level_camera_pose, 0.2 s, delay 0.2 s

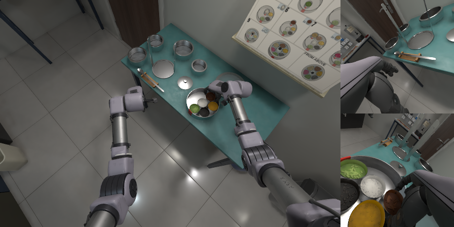R 235 830 429, 0 100 0, -67 0 74, 35, tips 14 13 124, 23 80 126, 5 45 63, -12 43 56, -28 40 51. L -155 782 380, -1 100 0, 27 0 -96, 96, tips 15 12 123, 26 -105 124, 5 -106 125, -16 -106 122, -40 -102 103. Base. Camera 1674, 0 93 36, 100 0 0
R559708357500600500433500574035t500500500i500500500m500500500r500500500l500500500 L461695345499600500527500404096t500500500i500500500m500500500r500500500l500500500 B500500500

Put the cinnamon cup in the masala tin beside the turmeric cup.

R559708357500600500433500574041t500495500i500505500l500499500
